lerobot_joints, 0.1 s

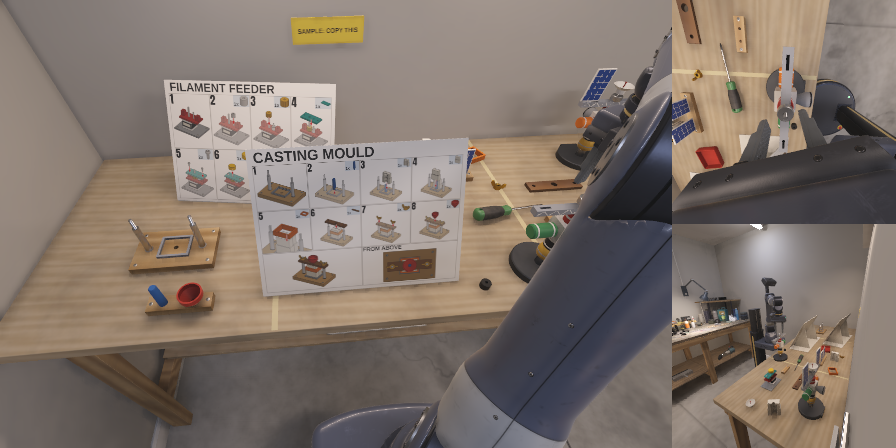R joints 44 30 56 0 93 -154, 418 -343 1139, 1 -1 -100, -94 -34 -1, 43. Torso joints 484. Base. Head -5 47. Camera 20 146 1510, 68 -6 -73, -9 -100 0
{"j1.pos": 43.9, "j2.pos": 29.8, "j3.pos": 56.5, "j4.pos": 0.1, "j5.pos": 93.0, "j6.pos": -153.9, "grip.pos": 39, "t1.pos": 484.5, "forward.pos": 0.0, "left.pos": 0.0, "turn_left.pos": 0.0, "pan.pos": -5.0, "tilt.pos": 47.0}

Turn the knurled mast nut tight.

{"j1.pos": 44.0, "j2.pos": 29.8, "j3.pos": 59.4, "j4.pos": 0.1, "j5.pos": 90.1, "j6.pos": -154.0, "grip.pos": 39, "t1.pos": 484.5, "forward.pos": 0.0, "left.pos": 0.0, "turn_left.pos": 0.0, "pan.pos": -4.9, "tilt.pos": 47.0}
